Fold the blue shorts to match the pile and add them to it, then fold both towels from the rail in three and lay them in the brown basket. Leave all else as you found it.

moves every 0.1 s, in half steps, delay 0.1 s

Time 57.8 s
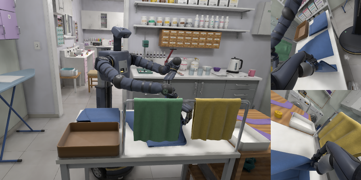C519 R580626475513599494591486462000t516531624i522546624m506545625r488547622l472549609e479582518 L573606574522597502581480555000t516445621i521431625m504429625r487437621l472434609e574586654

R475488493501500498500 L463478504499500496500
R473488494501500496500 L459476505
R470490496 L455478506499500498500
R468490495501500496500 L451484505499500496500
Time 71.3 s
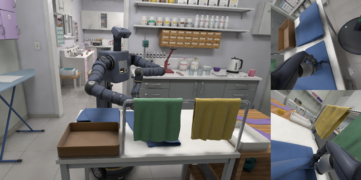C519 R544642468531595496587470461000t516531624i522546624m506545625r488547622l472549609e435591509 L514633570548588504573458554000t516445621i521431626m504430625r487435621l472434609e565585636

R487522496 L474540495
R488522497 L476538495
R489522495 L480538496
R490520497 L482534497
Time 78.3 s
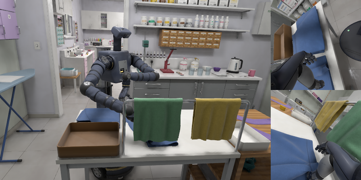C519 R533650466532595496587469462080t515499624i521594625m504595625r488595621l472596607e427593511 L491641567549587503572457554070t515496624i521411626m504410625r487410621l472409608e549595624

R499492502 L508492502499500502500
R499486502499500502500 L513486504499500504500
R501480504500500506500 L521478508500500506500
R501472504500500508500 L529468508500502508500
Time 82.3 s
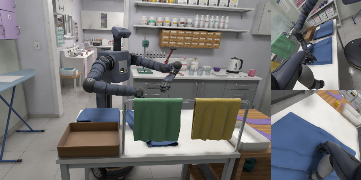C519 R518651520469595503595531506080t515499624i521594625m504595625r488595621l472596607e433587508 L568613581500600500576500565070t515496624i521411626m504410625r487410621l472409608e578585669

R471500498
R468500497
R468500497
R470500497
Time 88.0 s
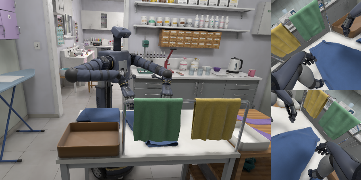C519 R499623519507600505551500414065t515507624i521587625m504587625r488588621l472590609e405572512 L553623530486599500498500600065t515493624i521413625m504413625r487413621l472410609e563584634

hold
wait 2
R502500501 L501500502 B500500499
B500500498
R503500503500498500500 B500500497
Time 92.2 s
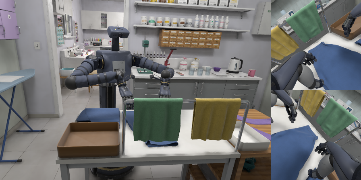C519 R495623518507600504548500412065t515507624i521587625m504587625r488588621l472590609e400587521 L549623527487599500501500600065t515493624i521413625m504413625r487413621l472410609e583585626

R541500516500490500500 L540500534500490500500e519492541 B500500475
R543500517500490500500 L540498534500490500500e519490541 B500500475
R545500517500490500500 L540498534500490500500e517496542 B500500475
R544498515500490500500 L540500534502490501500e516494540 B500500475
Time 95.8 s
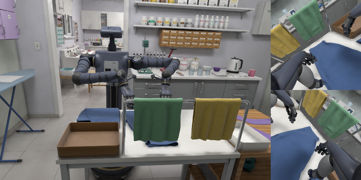C519 R498623519507600504550500413065t515507624i521587625m504587625r488588621l472590609e402587548 L552623529486599500499500600065t515493624i521413625m504413625r487413621l472410609e592563626

R522500509500496500500 L520500518500496500500 B500500489
R521500508500496500500 L518500518500496500500 B500500490
R519498507500496500500 L516500515500496500500 B500500491
R517500507500496500500 L515500515500496500500 B500500492
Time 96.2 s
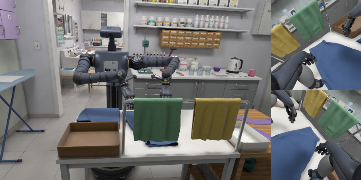C519 R499623519507600505550500413065t515507624i521587625m504587625r488588621l472590609e403587550 L553623529486599499498500600065t515493624i521413625m504413625r487413621l472410609e591560626

R515500506500496500500 L515500513500496500500 B500500493
R515500506500496500500 L513498512500496500500 B500500494
R513500506 L512498510 B500500495
R509500505500498500500 L510500509500498500500 B500500495
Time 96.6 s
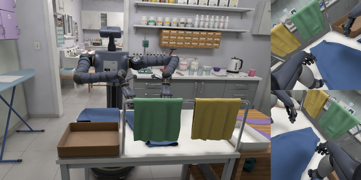C519 R499623519507600505551501414065t515507624i521587625m504587625r488588621l472590609e404587552 L553623530487599499497500600065t515493624i521413625m504413625r487413621l472410609e590557627

R508500502 L508500509 B500500496
R508498502500498500500 L507500506500498500500 B500500497
R507498504 L507500506
R505500504500498500500 L505500506500498500500
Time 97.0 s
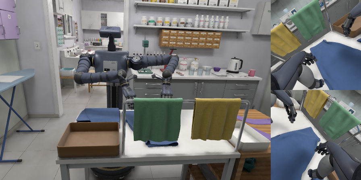C519 R500623520507600505551501414065t515507624i521587625m504587625r488588621l472590609e405587553 L554623531486599499497500600065t515493624i521413625m504413625r487413621l472410609e590556628

R489500495500502500500 L490500491500502500500
R484500491 L486500483 B498500502
R489500488 L490500485 B496500504
R495500490 L495498488 B495500506
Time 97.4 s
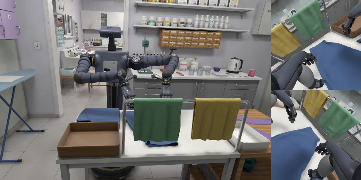C519 R499623519507600505550501414065t515507624i521587625m504587625r488588621l472590609e404587553 L553623529486599500498500600065t515493624i521413625m504413625r487413621l472410609e590557626

R495498488498502499500 L494498486500502500500 B494500507
R491498481 L492498477 B492500509
R486500475500504500500e492492498 L487500471500502500500 B490500510
R483500472e490490497 L487500467500504500500 B489500512
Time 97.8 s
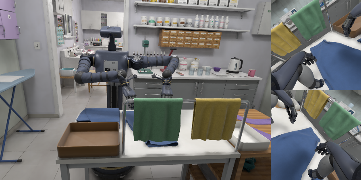C519 R500623520507600504551500414065t515507624i521587625m504587625r488588621l472590609e405587554 L554623530486599500497500600065t515493624i521413625m504413625r487413621l472410609e591559628

R481498472500504500500 L483498464 B488500513
R480500467500504500500 L481498459500504500500 B487500514
R477500464500504500500 L478500454498506499500 B486500515
R474500461500506500500 L477500452498506499500 B485500516
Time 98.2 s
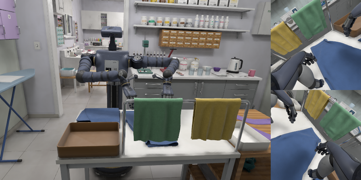C519 R502623520507600505552500415065t515507624i521587625m504587625r488588621l472590609e407585557 L556623531486599500495500600065t515493624i521413625m504413625r487413621l472410609e592564630

R472498459500506500500 L475500451500506500500 B484500517
R472498459500506500500 L473498449500506500500 B484500517
R472500459500506500500 L474498447500506500500 B484500517
R469502458500506500500 L474500445500506500500e488524442 B484500517
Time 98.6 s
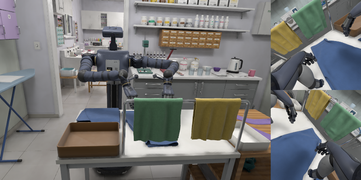C519 R503623520507600505553501415065t515507624i521587625m504587625r488588621l472590609e409585561 L556623532486599500495500600065t515493624i521413625m504413625r487413621l472410609e592571632

R469500458498506499500 L472500444498506499500e486518442 B484500517
R469498458498508499500 L470498446499506498500e484516441 B484500517
R470500460500508500500 L471500448501506498500 B484500517
R469500462500506500500 L473500449500506500500 B485500516
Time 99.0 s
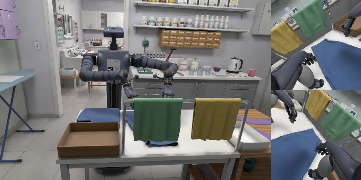C519 R503623520507600505553500415065t515507624i521587625m504587625r488588621l472590609e411584566 L557623532487599499495500600065t515493624i521413625m504413625r487413621l472410609e590576633

R471500463500506500500 L473500450498506501500 B486500515
R471500463500506500500 L472500452498506499500 B487500513
R472500467500506500500 L473500457500506500500 B488500512
R471500471500506500500 L476500462500506500500 B490500511
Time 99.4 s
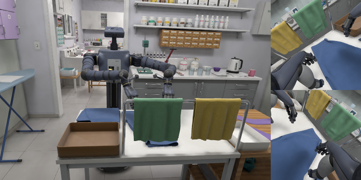C519 R503623520507600505553501415065t515507624i521587625m504587625r488588621l472590609e412584569 L557623532486599499495500600065t515493624i521413625m504413625r487413621l472410609e587579633

R476500474500504500500e487492496 L479498465 B491500510
R479500477500504500500 L480498469498504499500 B493500508
R480500482500504500500 L482500476500504500500 B494500506
R483500487500504500500 L485500479500502500500 B496500504
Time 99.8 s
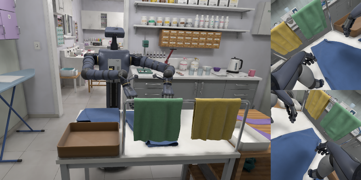C519 R502623520507600505552501415065t515507624i521587625m504587625r488588621l472590609e412583571 L556623532486599499496500600065t515493624i521413625m504413625r487413621l472410609e584581633

R486500492 L485500485500502500500 B497500502
R489500495500502500500 L488500490
R490500497 L492500493500502500500
R494500498 L495500496
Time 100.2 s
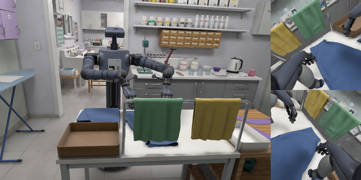C519 R500623520507600505551501414065t515507624i521587625m504587625r488588621l472590609e411583572 L554623531486599500497500600065t515493624i521413625m504413625r487413621l472410609e582582632

hold
L500500500
hold
hold
R500502500
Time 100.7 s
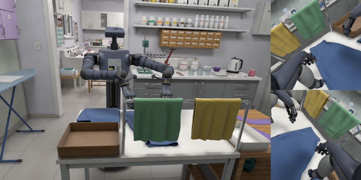C519 R499623519507600505551501414065t515507624i521587625m504587625r488588621l472590609e410583572 L553623530486599500497500600065t515493624i521413625m504413625r487413621l472410609e582582631

R499508502500504500500 L498508499
R500518506501510498500 L497518497
R502528509501514498500 L495530496
R500536508499518498500 L493536496
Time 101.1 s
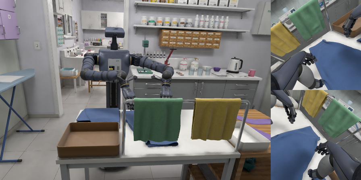C519 R499626520508600505546500411065t515507624i521587625m504587625r488588621l472590609e410585572 L553626529486599500497500600065t515493624i521413625m504413625r487413621l472410609e582583631

R502540509499520496500 L493540496498500499500
R502540507501520496500 L495540494
R504540507501520498500 L495542496
R502540507499520498500 L495540496
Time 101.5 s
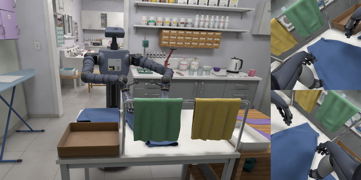C519 R500634522511599503533500406065t515507624i521587625m504587625r488588621l472590609e411590574 L552634528486599499497501600065t515493624i521413625m504413625r487413621l472410609e580586630

R503542505499520498500 L494540498
R503542505501518498500 L492538498498500499500
R503540503501514498500 L494540500
R504540501501508498500e513512506 L496540501
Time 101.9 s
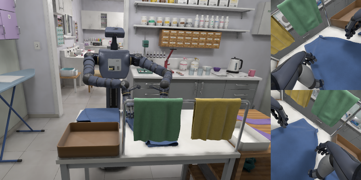C519 R501644523513599502519499402065t515507624i521587625m504587625r488588621l472590609e413595576 L550643528486599499497501600065t515493624i521413625m504413625r487413621l472410609e579590630

R506540502 L494542498
R506538502 L494540498
R504532501 L496532501
R502522501 L498522501
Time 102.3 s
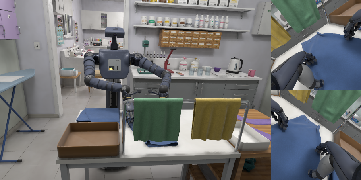C519 R502651523514599501517499401065t515507624i521587625m504587625r488588621l472590609e416598578 L549651528486599498497501600065t515493624i521413625m504413625r487413621l472410609e577594629

R502510501 L498510501
hold
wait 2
R500502500 L500502500
R500504500 L498504499
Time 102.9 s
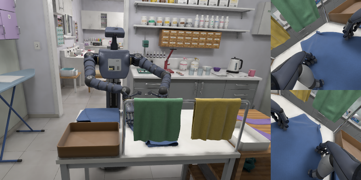C519 R502654523514599501517499401065t515507624i521587625m504587625r488588621l472590609e417600579 L549654528486599498497501600065t515493624i521413625m504413625r487413621l472410609e577595629

R500504500r500499501 L498504499
R500506500 L500506500
R500506500 L500508500
R500506500 L498508499
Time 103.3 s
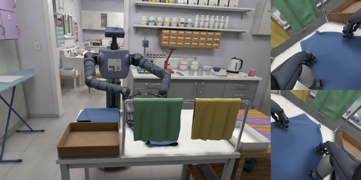C519 R502655523514599501517499401065t515507624i521587625m504587625r488587622l472590609e417600579 L549655528486599498497501600065t515493624i521413625m504413625r487413621l472410609e576595629

R500508500 L498506499
R502508501 L498506499
R502506501m500499501r499501499 L498508499
R500506500
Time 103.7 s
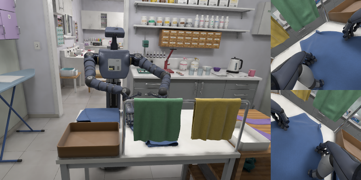C519 R502656523514599501517499401065t515507624i521587625m504587625r488586622l472590609e417600579 L549656528486599498497502600065t515493624i521413625m504413625r487413621l472410609e576596629

hold
R500508500t500499501r500501500
L498508501
Lm501499501
L500510500
R500510500t500498500r501498500l500497500
Rt500503500i500497500m500498500r501494500l500494500
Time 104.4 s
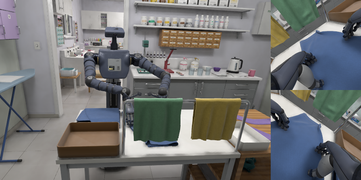C519 R502656523514599500517498401065t515507625i521587625m504587625r487588621l472590609e417601579 L549656528487599498497502600065t515494624i521413625m504413625r487413621l472410609e576596629

Rt501508500i500495500m500497500 Lt500499500
Rt501511499i500494500
R500508500502502501500t501509499m500496500r500496500l500498500
Rt500506499i500497500m500496500r500495500l500496500
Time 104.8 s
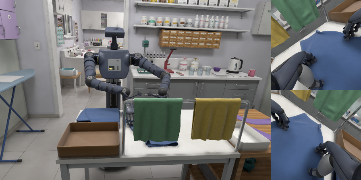C519 R502656523514599501517498401057t516512625i521582625m504586625r488584621l472584609e417601579 L549656528487599498497502600065t515493624i521413625m504413625r487413621l472410609e576596629

Ri500497500m500494500r500493500l500494500 Lr501500500
R500508500t500501500r500493500 Lm500499501
Rt500502500i500497500m500495500l500497500 Lt500497501i500502500m500501501r500502500
Rt500511499i500493499m500493500r500496500l500498500 Lt500494500i500505500m500505500r500505500l500504500
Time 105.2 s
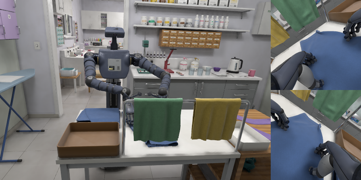C519 R502656523514599500516498401051t516515624i521579625m504582625r488577622l472578609e418601579 L549656528487599498497502600065t515493624i521413625m504413625r488413621l472410609e576596629

Rt501523496i500488498m500490499l501498500 Lt500495500i500505500
Rt502531493i499484497m500488499r500497500l501497500 Lt500496500i500505500m500505500r500505500l500504500
R500510500t502526492i499486497m500487498r500495500l500495500 Lt500495500i500505500m500505500r500505500l500504500
Rt501517494i500488498m500488499r500492500l500492500 Li500505500m500505500r500505500l500505500
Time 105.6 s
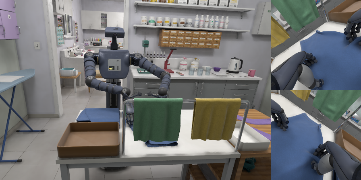C519 R502656523514599500516498401015t517539620i520564623m504574624r488573622l473575609e418601579 L548656528486599498497502600059t515492624i521419625m504416625r488418621l472415609e576596629

Rt501509497i500491498m500489499r500491500l500492500 Li500505500m500505500r500505500
Rt500507498i500492498m500491499r500492500l500493500 L499508502i500505500m500505500r500505500l500504500
Rt500509497i500491498m500492499r500494500l500494500 Lt500495500i500505500m500505500r500505500l500504500
R500510500t500510496i500489497m500493499r500494500l500495500 L500510500t501495500i500505500m500505500r500505500l500505500
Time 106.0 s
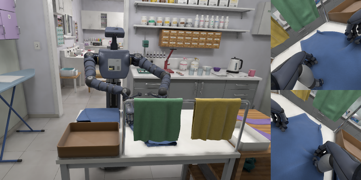C519 R502657523514599500516498401001t517546618i520560623m504563623r488565622l472566609e418601580 L548656528486599498497502600053t514490624i521425625m504420625r488423622l472421609e576596629

Rm500493499r500495500l500496500 Lt501495500i500505500m500505500r500505500l500504500
R499510502t500512495i499488496m500493499r500495500l500496500 Lt500494500i500505500m500505500r500505500l500505500
Ri499487496m500493499r500495499 Lt500494500i500505500m500505500r500505500l500505500
R499510502t501513494l500498500 Lt500494500i500505500m500505500r499505500l500505500
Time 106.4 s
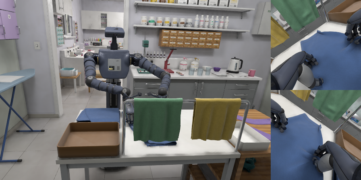C519 R503656523514599500516498401000t518546619i521559624m504560624r487560622l472560609e418601580 L548656527486599498497502600046t515488624i521430625m504423625r488429622l472427609e576596629

Rt501514494i500486495m500493498r500496499l500498500 Lt500494500i500505500m500505500r499505500l500505500
Ri500485495m501493498r500496500l500498500 Lt500494500i500505500m500505500r500505500l500505500
Rt501515494m501492498l500498500 Lt500493500i500506500m500505500r500505500l500505500
Rt500515493 L501512502t500493500i500506500m500505500r500505500l501506500
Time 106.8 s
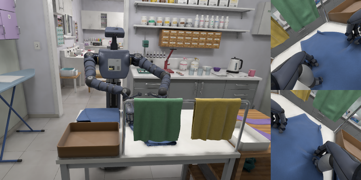C519 R503656523514599500516498401000t518545620i521559625m504559624r487557622l472558609e418601579 L548656527486599498497502600039t515485625i521436626m504425625r487434622l472433609e576596629

Rt500516493i498484494r500497500l500498500 Lt500493500i500506500m500505500r500505500l501506500
Rt500517492i498483494m500491497 Lt500492500i500506500m500505500r500506500l500506500
Lt500492500i500507500m500506500r500506500l500506500
R499510502i500482493r500497499l501498500 L502512501t500491499i500507499r500506500l500506500
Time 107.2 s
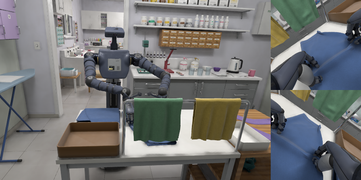C519 R502656523514599500516498401000t517545620i520559626m504558625r487555622l472556609e418601579 L548656528486599498497502600031t515481625i521442626m504429626r487440622l472440609e576596629

Rt501518491m500491497 Lt500490499i500508499m500506500r500506499l500506500
Lt500490499i500507498m500506499r500507499l500506500
R500512500502500501500l500499500 L501510502i500507499m500506500r500507499l500506500
Rt501519491i499482493 Lt500497499r500506500
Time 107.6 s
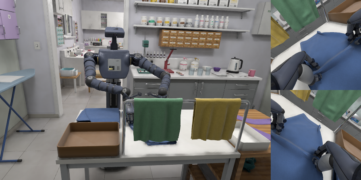C519 R503656523514599500516498401000t518545620i521559626m504557625r487553622l473554609e418601579 L548656527486599498497502600019t515476625i521449626m504434625r487446622l472448610e576596629

Lm500505500r500506500
L502512501m500506499
Rm501491497r501498500 Lm500506500
Lm500505500
